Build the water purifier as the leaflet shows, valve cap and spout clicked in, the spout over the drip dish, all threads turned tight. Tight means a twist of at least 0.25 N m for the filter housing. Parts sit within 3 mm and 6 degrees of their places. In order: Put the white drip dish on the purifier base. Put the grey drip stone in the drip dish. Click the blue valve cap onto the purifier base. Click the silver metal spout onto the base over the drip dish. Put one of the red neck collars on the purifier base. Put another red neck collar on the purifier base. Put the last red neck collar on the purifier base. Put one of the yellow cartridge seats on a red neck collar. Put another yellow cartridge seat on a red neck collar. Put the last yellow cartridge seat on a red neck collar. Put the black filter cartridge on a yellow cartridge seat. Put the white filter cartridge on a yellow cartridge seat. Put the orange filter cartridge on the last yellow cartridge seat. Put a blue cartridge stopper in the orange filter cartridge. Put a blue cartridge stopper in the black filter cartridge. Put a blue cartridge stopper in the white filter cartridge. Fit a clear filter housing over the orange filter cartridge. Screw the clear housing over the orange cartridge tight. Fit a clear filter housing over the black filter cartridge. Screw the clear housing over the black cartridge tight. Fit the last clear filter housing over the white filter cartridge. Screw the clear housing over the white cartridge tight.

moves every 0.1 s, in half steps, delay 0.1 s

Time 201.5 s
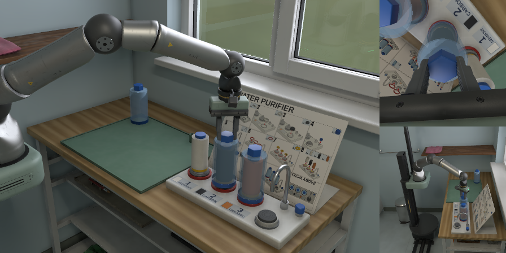C525 R531642535500600500400500500037e448558512

R503500501501610497500
R503500501501610497500
R503500501501608497500
R503500501501608497500e498496518
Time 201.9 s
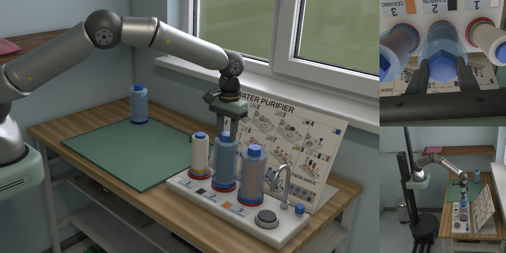C525 R531642535500600500433500575037e447556517

R504500499501608497500
R504500499499610498500
R504500499499610498500
R503500498499608498500
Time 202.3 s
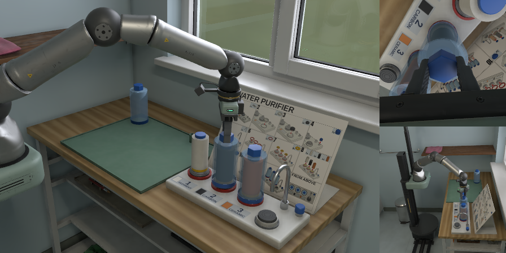C525 R531642535500600500511500599037e446555522

R503500498499608498500
R502500499499610498500
R502500499499610498500
R502500499500608500500
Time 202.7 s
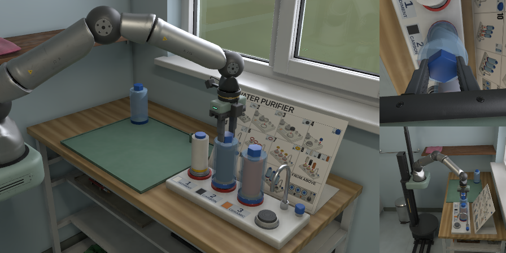C525 R531642535500600500581500558037e445555528

R502500499500608500500
R502500499500608500500
R502500499500608500500
R502500499500610500500
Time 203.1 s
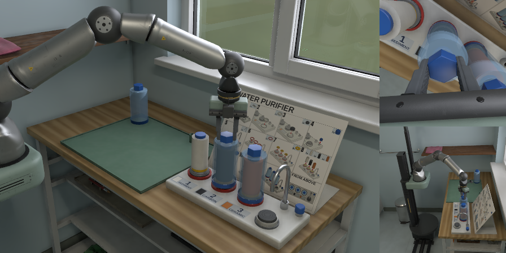C525 R531642535500600500595500469037e445557535

R502500499500610500500
R502500499500608500500
R500500500500600500500
R500498500500562500500e501502504
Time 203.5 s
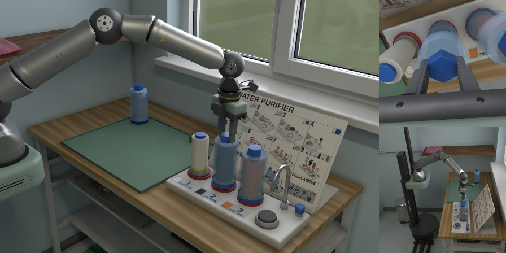C525 R531642535500600500550500413037e445559539

R500498500500522500500
hold
hold
R500500500500498500515
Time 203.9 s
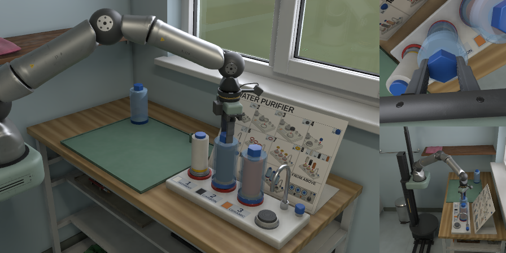C525 R531642535500600500523500403037e444559540

hold
R500500500
hold
R500500500500494500500
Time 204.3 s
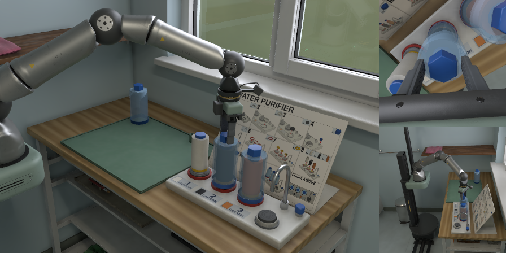C525 R532642535500600500524500403052e444559539

R500500500500454500500
R500500500500412500500
R499500498500394500500
R498500501500392500500
